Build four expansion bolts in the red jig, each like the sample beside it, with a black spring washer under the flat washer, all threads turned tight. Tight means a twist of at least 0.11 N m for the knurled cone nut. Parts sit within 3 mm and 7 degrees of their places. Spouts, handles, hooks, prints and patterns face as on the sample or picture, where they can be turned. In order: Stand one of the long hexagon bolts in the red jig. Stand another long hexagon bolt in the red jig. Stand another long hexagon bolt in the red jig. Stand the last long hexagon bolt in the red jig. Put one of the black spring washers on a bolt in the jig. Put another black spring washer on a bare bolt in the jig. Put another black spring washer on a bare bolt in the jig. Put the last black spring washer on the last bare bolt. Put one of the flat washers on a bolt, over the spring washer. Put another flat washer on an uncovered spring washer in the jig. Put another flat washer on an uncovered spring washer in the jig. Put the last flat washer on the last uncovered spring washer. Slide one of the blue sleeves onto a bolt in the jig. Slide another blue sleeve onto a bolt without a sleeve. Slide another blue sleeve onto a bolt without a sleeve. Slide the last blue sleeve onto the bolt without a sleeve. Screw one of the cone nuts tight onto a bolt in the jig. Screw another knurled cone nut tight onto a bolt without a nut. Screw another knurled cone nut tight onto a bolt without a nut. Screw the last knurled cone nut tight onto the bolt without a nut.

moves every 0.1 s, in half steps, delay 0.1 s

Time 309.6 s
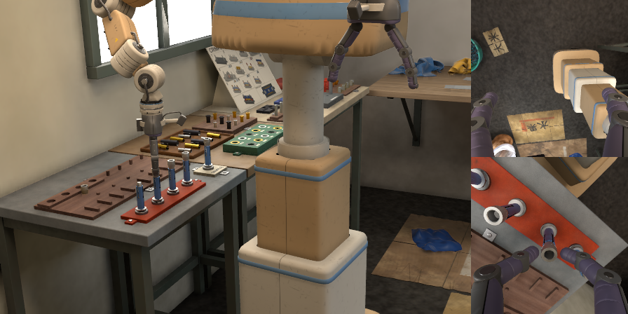C518 R445638660499600498524499403026t500479646i500521646e420537701 L559559537500600500416500554126t500575646i500426647e610481527

R503498501501392502500
R501498502501390502500
R501498502501392502500
R503498501501394502500e492496486
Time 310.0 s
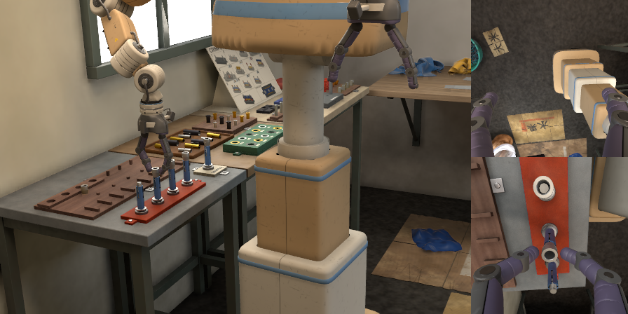C518 R445638660499600498588500452026t500479646i500521646e419536701 L559559537500600500416500554126t500575646i500426647e610481527

R503498501501392502500
R501498502501392502500
R501498502501394502500
R501498502501392502500
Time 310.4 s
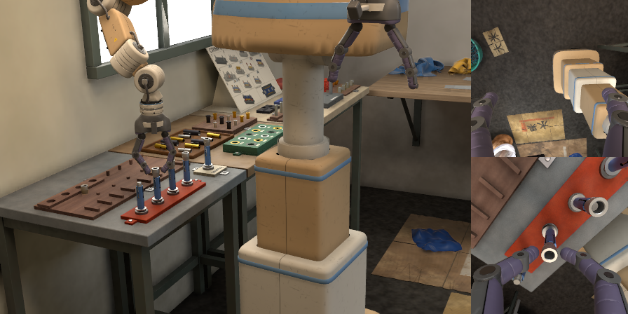C518 R445638660499600498595501531026t500479646i500521646e418535699 L559559537500600500416500554126t500575646i500426647e610481527

R501498502501392502500
R503496501501392502500
R503496501501394502500
R503498501501394502500
